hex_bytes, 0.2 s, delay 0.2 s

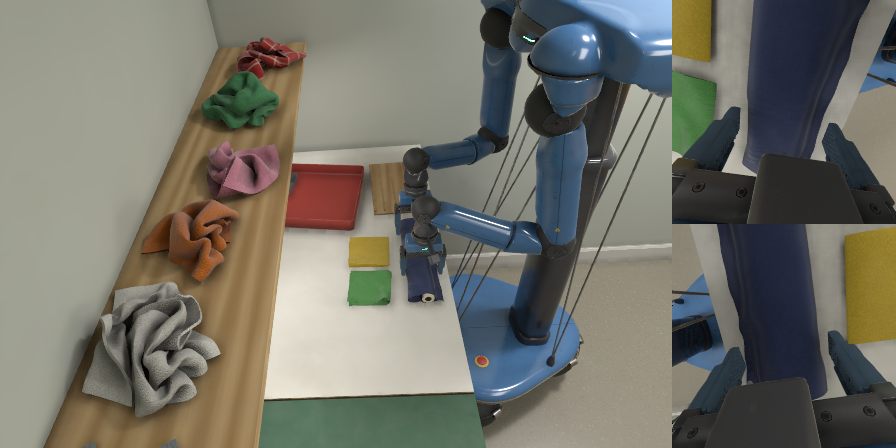R 159 1051 1093, -2 96 -27, -100 -2 1, 94. L 159 1055 934, -1 100 0, 100 1 -1, 93. Base. Camera 1855, -5 68 73, 100 8 0

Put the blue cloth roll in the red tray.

7EA7FC8568008008000007FE80B8677E17F780101B800800800
